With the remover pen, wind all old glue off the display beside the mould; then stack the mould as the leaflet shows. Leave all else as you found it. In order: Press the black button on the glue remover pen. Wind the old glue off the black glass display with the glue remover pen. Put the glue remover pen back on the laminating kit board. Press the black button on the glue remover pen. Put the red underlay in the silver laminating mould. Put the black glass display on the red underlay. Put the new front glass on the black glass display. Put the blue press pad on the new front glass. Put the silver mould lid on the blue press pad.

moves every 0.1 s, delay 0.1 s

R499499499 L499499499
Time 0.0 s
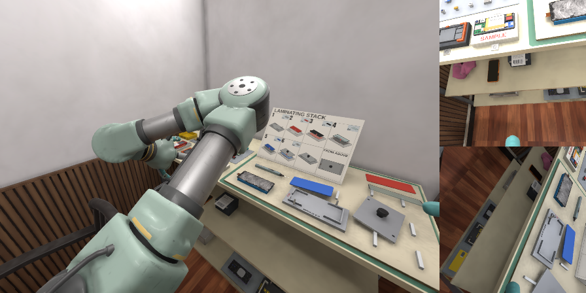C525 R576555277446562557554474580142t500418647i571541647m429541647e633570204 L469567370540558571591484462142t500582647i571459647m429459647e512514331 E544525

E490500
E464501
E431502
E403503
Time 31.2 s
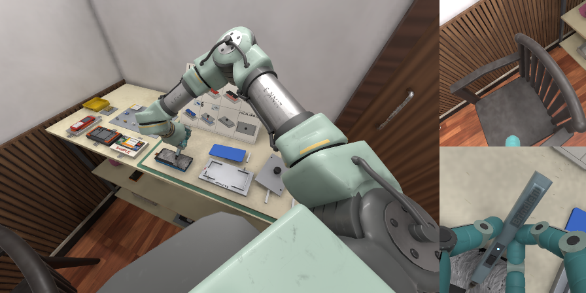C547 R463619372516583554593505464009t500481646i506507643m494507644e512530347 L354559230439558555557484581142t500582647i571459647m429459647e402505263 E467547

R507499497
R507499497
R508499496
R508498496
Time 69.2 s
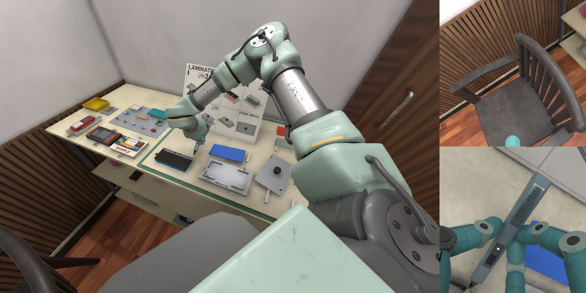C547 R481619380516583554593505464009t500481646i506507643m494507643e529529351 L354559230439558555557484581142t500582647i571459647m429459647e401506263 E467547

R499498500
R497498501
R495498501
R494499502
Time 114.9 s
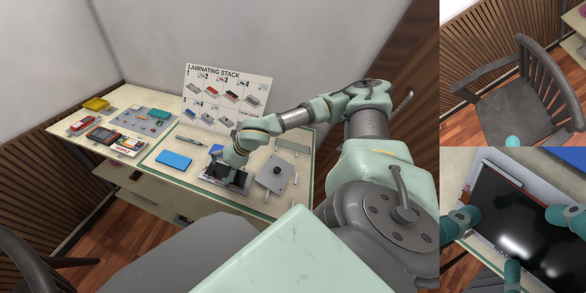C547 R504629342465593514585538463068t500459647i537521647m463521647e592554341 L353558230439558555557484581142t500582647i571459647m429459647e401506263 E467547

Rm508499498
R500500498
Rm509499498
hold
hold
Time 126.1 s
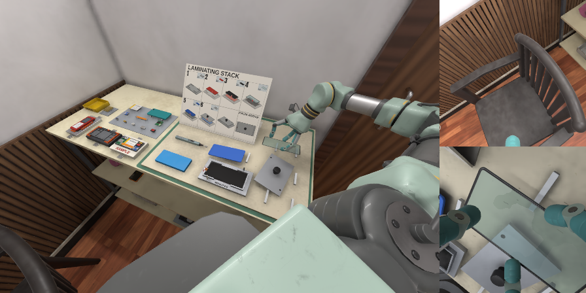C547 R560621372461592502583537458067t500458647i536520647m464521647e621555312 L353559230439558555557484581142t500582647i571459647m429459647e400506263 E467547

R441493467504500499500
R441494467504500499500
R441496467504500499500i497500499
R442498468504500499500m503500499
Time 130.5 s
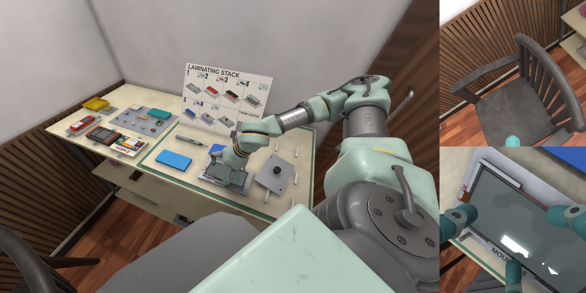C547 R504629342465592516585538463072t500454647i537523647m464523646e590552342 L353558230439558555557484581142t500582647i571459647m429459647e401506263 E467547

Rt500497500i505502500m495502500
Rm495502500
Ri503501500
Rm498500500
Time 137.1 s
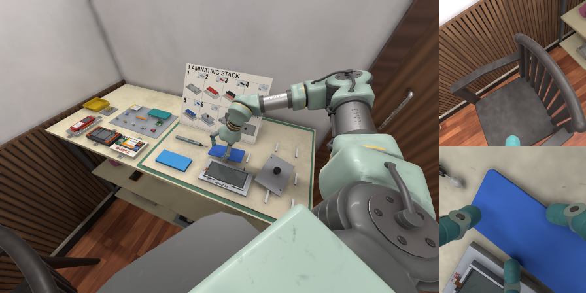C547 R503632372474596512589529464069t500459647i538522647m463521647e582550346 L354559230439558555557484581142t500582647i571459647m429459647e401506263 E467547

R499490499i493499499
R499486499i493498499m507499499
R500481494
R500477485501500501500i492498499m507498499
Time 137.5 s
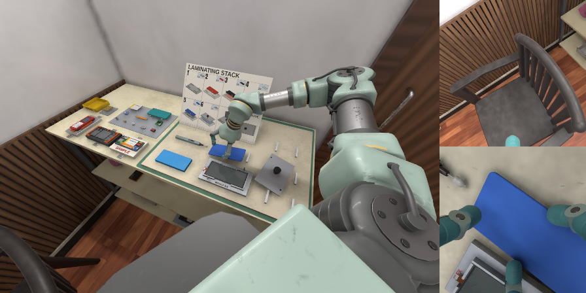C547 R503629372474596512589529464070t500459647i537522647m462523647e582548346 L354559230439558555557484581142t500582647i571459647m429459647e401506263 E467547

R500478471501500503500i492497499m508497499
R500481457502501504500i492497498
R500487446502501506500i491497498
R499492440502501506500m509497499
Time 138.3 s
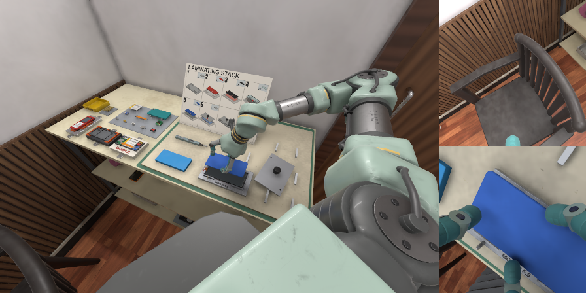C547 R503622346465592516585538464069t500459647i537521647m462521647e591549341 L353559230439558555557484581142t500582647i571459647m429459647e401506263 E467547

R500500491
Rm512497498
Ri489498498
hold
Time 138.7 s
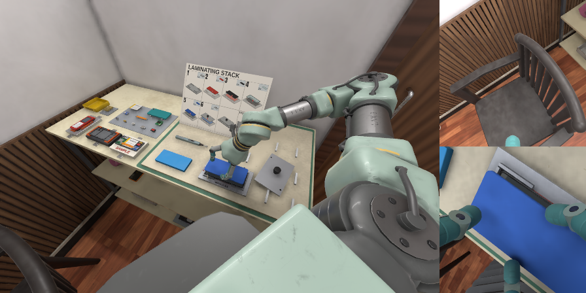C547 R503622342464592515584539464069t500459647i537521647m462521647e591550341 L353559230439558555557484581142t500582647i571459647m429459647e401506263 E467547

R500499499m513497498
R500504499i488498498
R501509499m514497497
R501513499e495504503
R501514499i487498498e495503503
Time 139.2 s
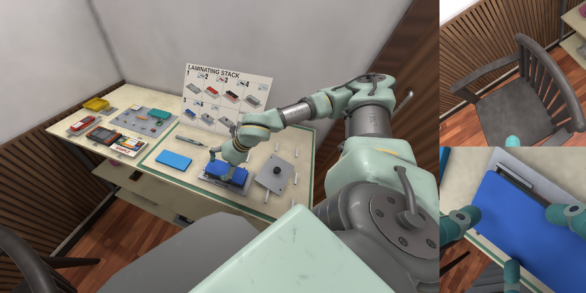C547 R503625342464592515584539464069t500459647i538521647m463521647e591551341 L353559230439558555557484581142t500582647i571459647m429459647e401506263 E467547

R500513499m514497497
R500510499i486498497
R500506499m515497497
hold
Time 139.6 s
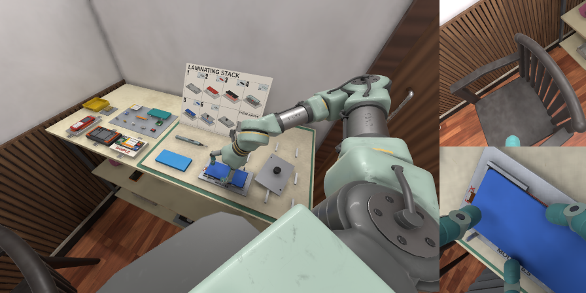C547 R503629342464592515584539464069t500459647i538521647m463521647e590552342 L353559230439558555557484581142t500582647i571459647m429459647e401506263 E467547

Ri485498497
Rm516497497
Ri484498497
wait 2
R499499499t500498500i485499497m515498497
Rt500495500i487501497m513500497
R498499500i488501497m512500497
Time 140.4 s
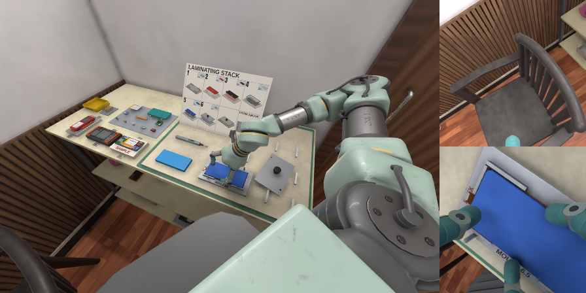C547 R503629343464592515584539464069t500458647i538521647m463521647e590552342 L353559230439558555557484581142t500582647i571459647m429459647e401506263 E467547

Ri488502498m512500497
Ri489501498m512500497
Rt500497500i492502499m509501498
Ri493502499m508501499
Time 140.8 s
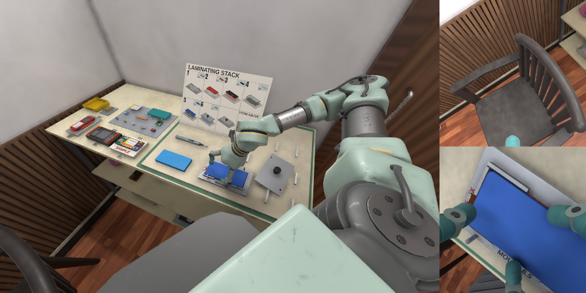C547 R502629343464592515584539464074t500454647i538523646m462523646e590552342 L353559230439558555557484581142t500582647i571459647m429459647e401506263 E467547

Ri493502499m507501499
Ri494502499
Ri495502499m506501499
Ri496502500m505501499
Ri497502500m504501500
Rm503500500
Ri498502500m502500500
R500500499i499502500m501501500
Ri500502500m500501500
Ri501502501m499501500
Ri502502501m498501500
hold
R500499499t500497500i505504501m495502501
R500495499i506504500m495501500
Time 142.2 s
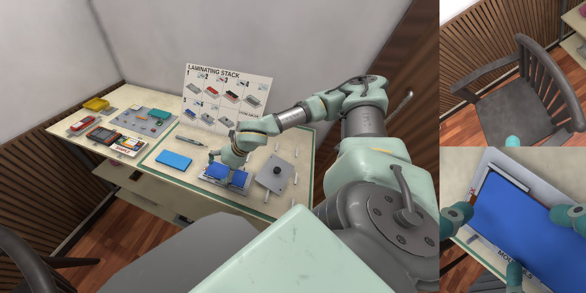C547 R502629343464592515584539464080t500451647i540525647m460525646e589552343 L353559230439558555557484581142t500582647i571459647m429459647e401506263 E467547

R500491499t500498500i505503500m495501500
R500483498i503500500m498500500
R501478498i501498500
R502474497i500498500
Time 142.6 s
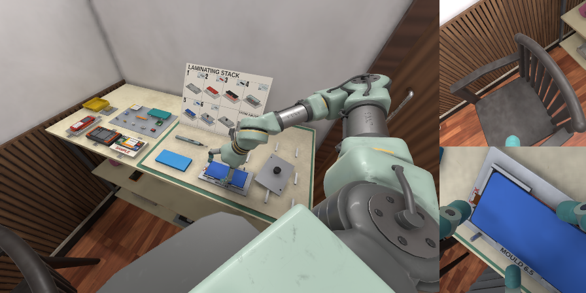C547 R502625343464592515584539464087t500449647i545527647m456526647e590551342 L353559230439558555557484581142t500582647i571459647m429459647e401506263 E467547

R502474498
R502481498
hold
hold
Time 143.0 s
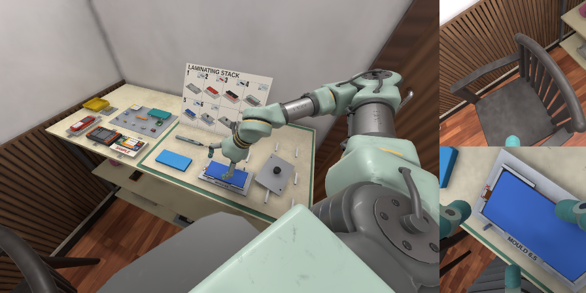C547 R503619342464592515584540464086t500449647i545526647m456526647e592548341 L353559230439558555557484581142t500582647i571459647m429459647e401506263 E467547

hold
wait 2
R509493499500500495500t500504500i497498500m504498500
R521486500499500489500t500512500i490494500m510494500
R537479500497501481500t500512500i490494500m510494500
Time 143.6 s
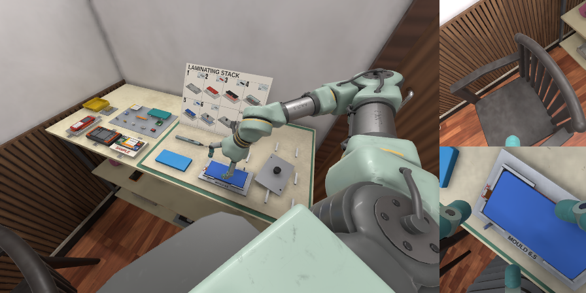C547 R504618342466593515585537463082t500451647i543525647m458525647e593547340 L353559230439558555557484581142t500582647i571459647m429459647e401506263 E467547

R550476500495501475500t500512500i489494500m510494500
R561479500493501475500t500506500i491495500m505497500e515483488
R567485500493501480500t500506500i495497500m504497500e529494478
R571497500494501489500t500502499i498499499m502499499
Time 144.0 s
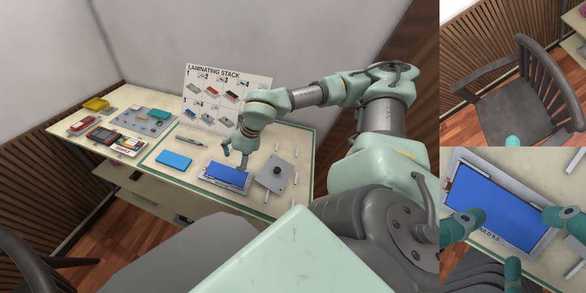C547 R521612343490599510591513462056t500465647i531518647m468518647e598542336 L353559230439558555557484581142t500582647i571459647m429459647e401506263 E467547

R572507499496500498500t500506498i494497498m507496498
R570518499498500504500t500501500i498499500m503499500
R564524498499500506500t500502500i497498500m502499500
R552524499499500505500t500498501i501501501m499500501
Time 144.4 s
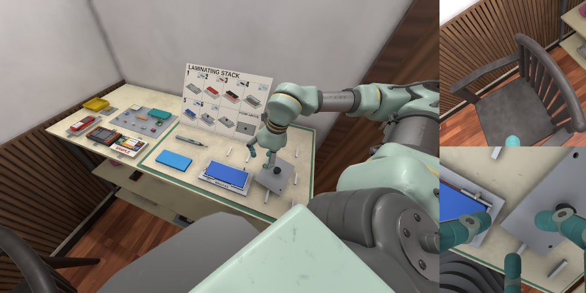C547 R544615343493600506592509461047t500469646i527516646m473516646e618554316 L353559230439558555557484581142t500582647i571459647m429459647e401506263 E467547

R537520499e522524461
R521512499
Ri501500500
hold
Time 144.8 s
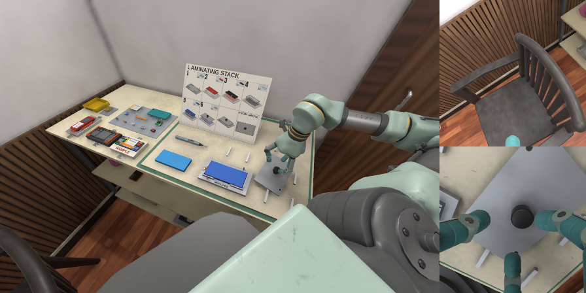C547 R556621344489599505591512461049t500468647i527516647m472516646e624560306 L353559230439558555557484581142t500582647i571459647m429459647e401506264 E467547

hold
R500499499
hold
R500504499
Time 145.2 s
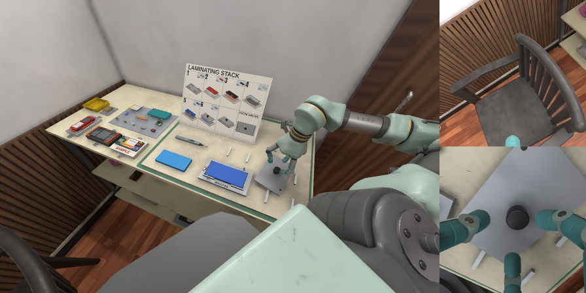C547 R557622344490599505591511461049t500468647i528516647m472516646e624560306 L353559230439558555557484581142t500582647i571459647m429459647e401506264 E467547

R500513499
R501520499499500500500
R501523499e498492506
R501522499e497491507
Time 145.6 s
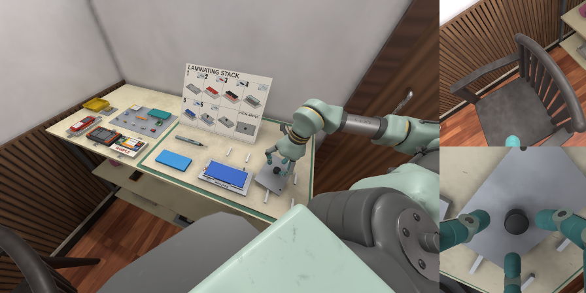C547 R557626344490599504591511461049t500467647i528516647m472516646e623560307 L353559230439558555557484581142t500582647i571459647m429459647e401506264 E467547

R500518499e497490508
R499512499e497495506
hold
hold
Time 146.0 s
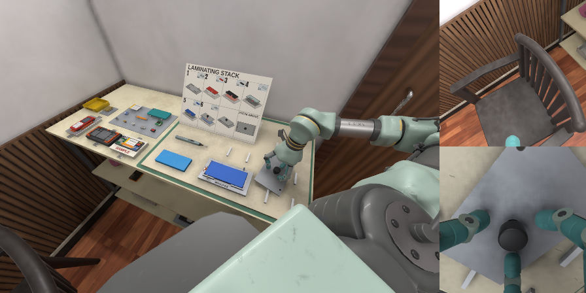C547 R557632344490599503591511461049t500467647i528516647m472516646e623557308 L353559230439558555557484581142t500582647i571459647m429459647e401506263 E467547

hold
Rt500505500i495497500m504498500
hold
Rt500505500m504498500
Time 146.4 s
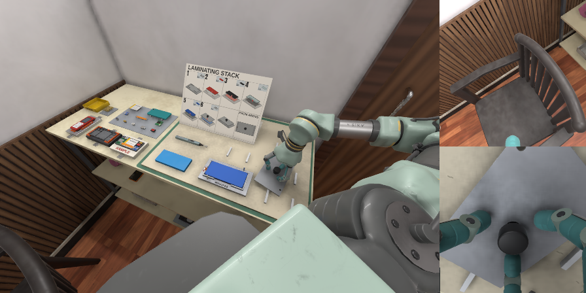C547 R557633344490599504591511461042t500471647i525514647m474515647e623558308 L353559230439558555557484581142t500582647i571459647m429459647e401506264 E467547

Rt500505500i495497500m504498500
Rt500505500i495497500m504498500
Rt500505500i495497500m504498500
Rt500505500i495497500m504498500
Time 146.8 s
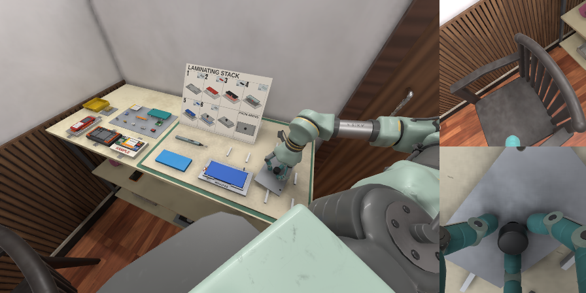C547 R557633344490599504591511461031t500477647i519511647m479512647e623558308 L353559230439558555557484581142t500582647i571459647m429459647e401506264 E467547

Rt500505500i495497500m504498500
Rt500505500i499500500m504498500
R500499498t500500499m504497500
Rt500505497i492495496m506496497
Rt500509496i486492493m510494494
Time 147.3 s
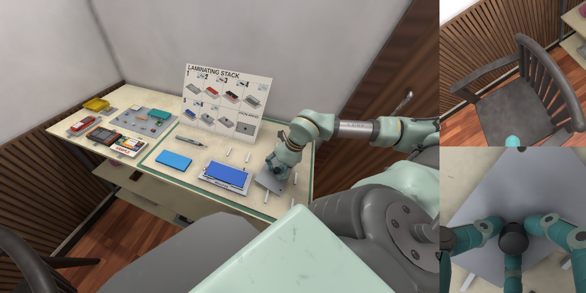C547 R557633344490599504591511461025t500480646i518510647m482511647e623558308 L353559230439558555557484581142t500582647i571459647m429459647e401506264 E467547

Rt500510496i486492493m511494494
R500498499
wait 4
R499497499
hold
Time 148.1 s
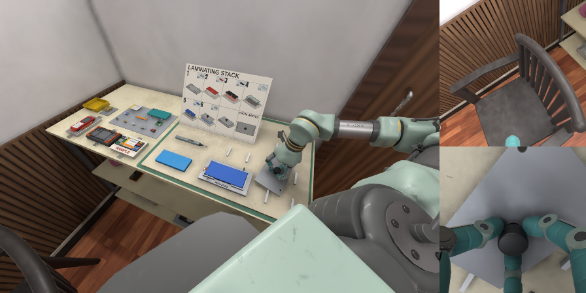C547 R557633344490599504591511460023t500482646i517510647m482510646e623558308 L353559230439558555557484581142t500582647i571459647m429459647e401506263 E467547

hold
R499494499
R499490499
R499483499
R498478499500501500500
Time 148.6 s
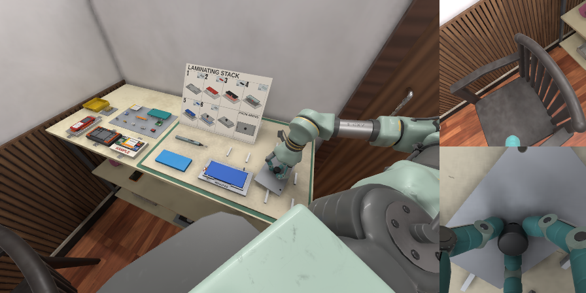C547 R557632344490599504591511461023t500482646i517510647m482510646e623558308 L353559230439558555557484581142t500582647i571459647m429459647e401506263 E467547

R488475498499509500500i487491493m512493494
R476477497498518499500t500510495i485491492m513492493
R464481497497527499500t500512495i483490491m515492492
R457485497496532498500m516491492
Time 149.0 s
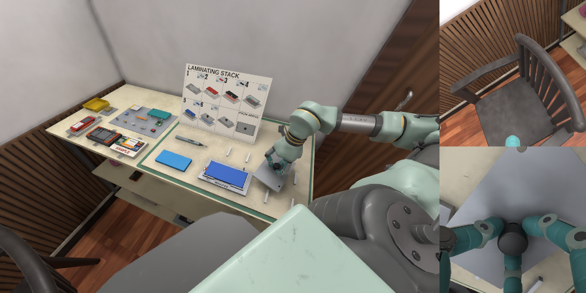C547 R552625344490599504586510450023t500482646i516509647m482510646e619555313 L353559230439558555557484581142t500582647i571459647m429459647e400506264 E467547

R454489497496534498500
R453491496496535498500
R453493496497536499500
R453495495497536499500
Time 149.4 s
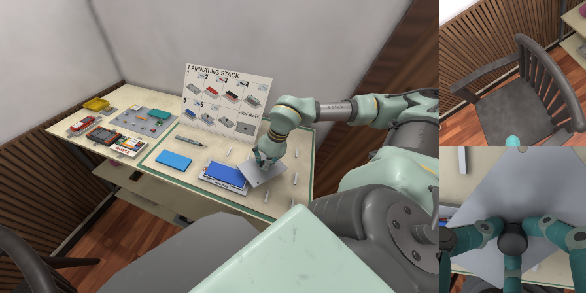C547 R538622343494600502561505421022t500482646i516509647m483510646e607549329 L353559230439558555557484581142t500582647i571459647m429459647e401506263 E467547

R453497496498537499500
R453498496498537498500e445489539
R453500496498537498500e445492535
R454501496498536498500
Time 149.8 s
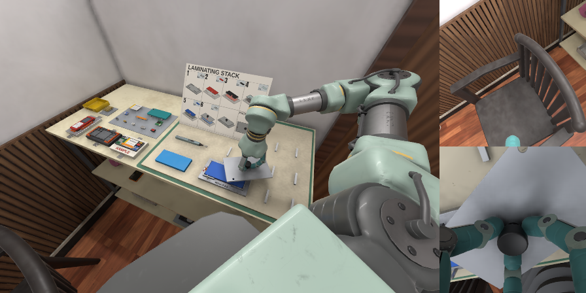C547 R522622342497600502524502403022t500482646i516509647m483510646e590545342 L353559230439558555557484581142t500582647i571459647m429459647e401506263 E467547

R457503496498533498500
R462502497499529498500
R475501497499520499500
hold
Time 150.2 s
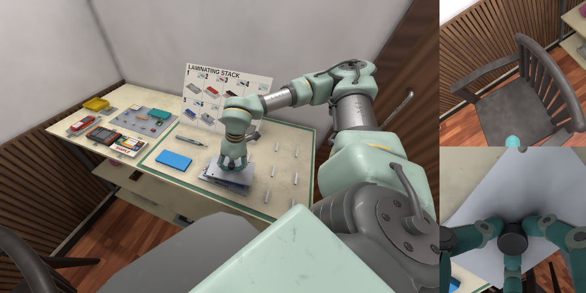C547 R509622341500600500488500401022t500482646i516509647m483510646e575546349 L354559230439558555557484581142t500582647i571459647m429459647e401506263 E467547

hold
R500498499
hold
hold
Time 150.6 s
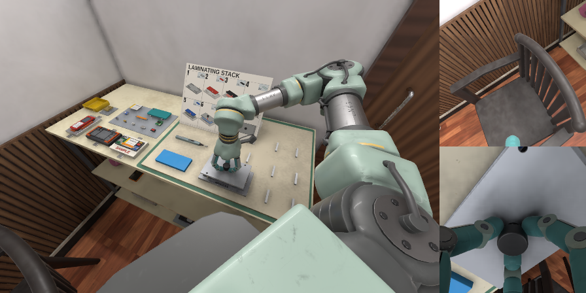C547 R507623341500600500482500402022t500482646i516509647m483510646e574546349 L354559230439558555557484581142t500582647i571459647m429459647e401506263 E467547

hold
hold
hold
hold
R501503499503500500500
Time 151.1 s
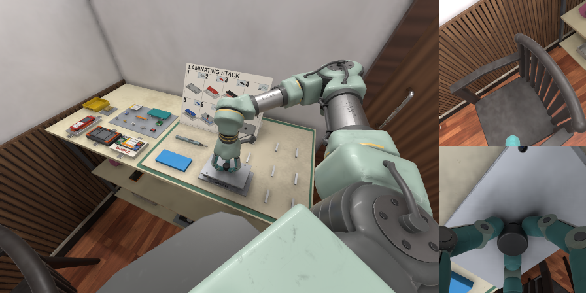C547 R507623341500600500482500402022t500482646i516509647m483510646e574546349 L354559230439558555557484581142t500582647i571459647m429459647e401506263 E467547

R502507498505499500500
R502511498
R501512498
R501511499i484489491m516492491
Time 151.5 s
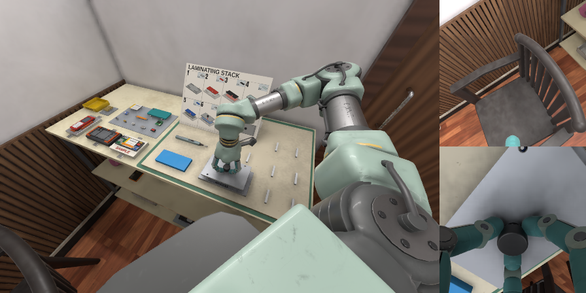C547 R507626341500600504483504402022t500482646i516509647m482510646e574548349 L354559230439558555557484581142t500582647i571459647m429459647e401506263 E467547

R500509499
hold
R500501499
hold
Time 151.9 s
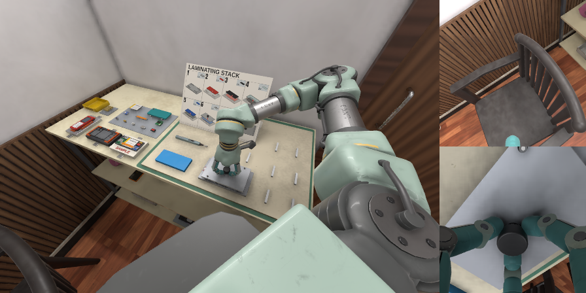C547 R507629341500600504483504402022t500481646i516509646m483510646e573549350 L354559230439558555557484581142t500582647i571459647m429459647e401506263 E467547

hold
R501500499t500507497i492495496m508496496
Rt500501500i499500500m501500500
Rt500498500i501501500m499501500
Rt500497500i503501500m498501500
Rt500496500i504502500m497501500
R500499499t500492500i509505500m493504500
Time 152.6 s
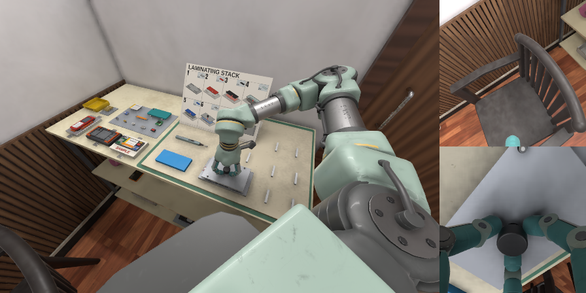C547 R507629341500600504483504402027t500479647i518510646m480511646e574550350 L354559230439558555557484581142t500582647i571459647m429459647e401506263 E467547

Rt500490500i513508500m491505500
Ri513508501m491506501
Ri510506501
Ri507504501
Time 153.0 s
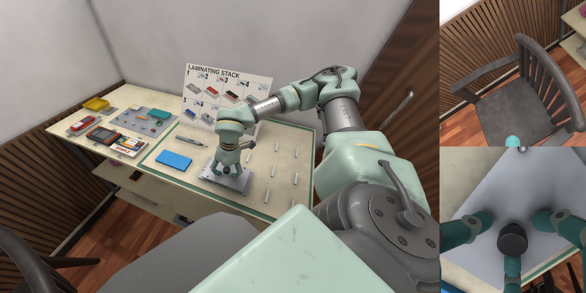C547 R507629341500600504483504402049t500469647i529517646m472516646e574549350 L354559230439558555557484581142t500582647i571459647m429459647e401506263 E467547

R500494499m498501500
R501485499m498501500
R500473499t500490500i508504500m491505500
R501464498t500487500m491505500
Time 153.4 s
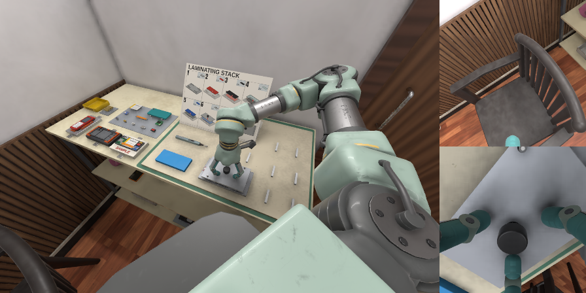C547 R507627341500600504483504402056t500468647i534520647m469518647e574548349 L354559230439558555557484581142t500582647i571459647m429459647e401506263 E467547

R500456498499500500500i504503500e504476497
R500450499498500500500i501501500e505473496
R500449499497500500500e503471495
R500453499e502475495
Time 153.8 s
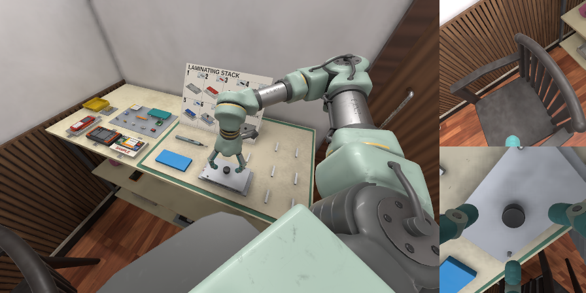C547 R507613341499600503483503402074t500455647i539523647m461523647e576539348 L354559230439558555557484581142t500582647i571459647m429459647e401506263 E467547

R500465498498500499500e501482497
R501479498
hold
R500497499
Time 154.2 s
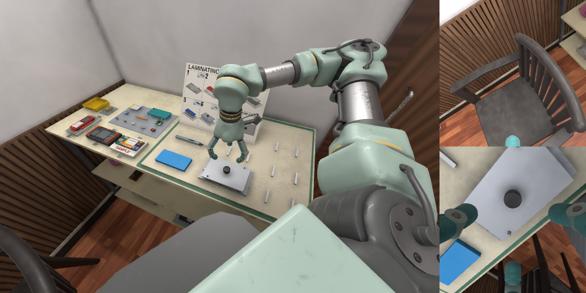C547 R507602341500600501483501401074t500455647i539523647m461523647e577534347 L354558230439558555557484581142t500582647i571459647m429459647e401506263 E467547

hold
hold
hold
hold
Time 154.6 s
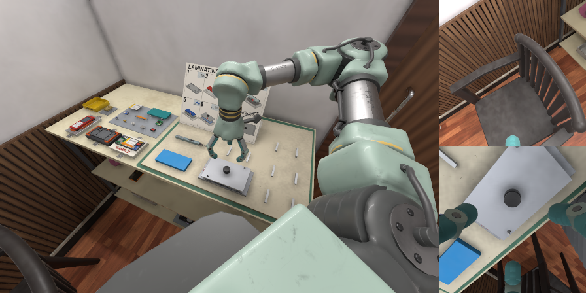C547 R507601341500600501483501401074t500455647i539523647m461523647e576534347 L354558230439558555557484581142t500582647i571459647m429459647e401506263 E467547

hold
hold
hold
hold
